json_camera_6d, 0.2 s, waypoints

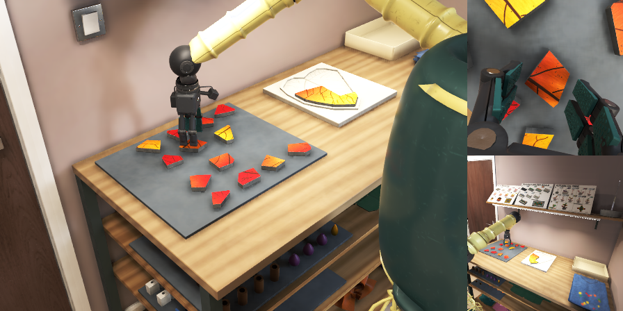R -125 -64 1528, 3 83 56, -13 56 -82, 68. Base. Camera 855, -3 -83 -56
{"arm": {"position": [-0.125, -0.064, 1.528], "rotation": [0.991, 0.055, -0.125, -0.134, 0.558, -0.819], "gripper": 0.068}, "base": [0.000, 0.000, 0.000]}

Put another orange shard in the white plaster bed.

{"arm": {"position": [-0.125, -0.058, 1.532], "rotation": [0.991, 0.054, -0.125, -0.134, 0.558, -0.819], "gripper": 0.068}, "base": [0.000, 0.000, 0.000]}
